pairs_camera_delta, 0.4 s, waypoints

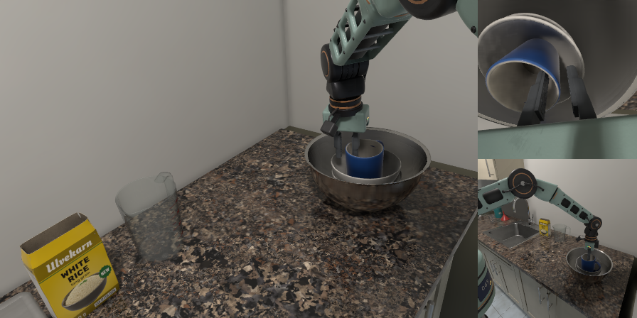R 247 1 815, 18 84 50, -87 -11 49, 25. Camera 520, -12 -87 -48

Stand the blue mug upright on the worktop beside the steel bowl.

position x=+1 y=+6 z=+4 rotation rx=+0.3 ry=-0.1 rz=+0.0 grip=-25
